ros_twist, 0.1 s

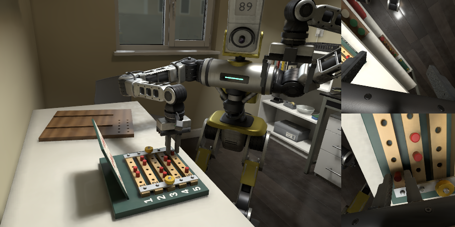R 408 -125 55, 0 0 -100, 76 -65 0, 22. L 317 191 321, 0 0 -100, 0 100 0, 110. Base. Camera 1116 202 486, -84 -41 -35, -45 89 4

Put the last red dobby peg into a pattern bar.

right_twist: {linear: {x: 0.001, y: -0.001, z: 0.107}, angular: {x: 0.00, y: 0.00, z: 0.00}}
right_gripper: {position: 0.022}
left_twist: {linear: {x: 0.000, y: 0.000, z: 0.000}, angular: {x: 0.00, y: 0.00, z: 0.00}}
left_gripper: {position: 0.110}
cmd_vel: {linear: {x: 0.000, y: 0.000}, angular: {z: 0.00}}
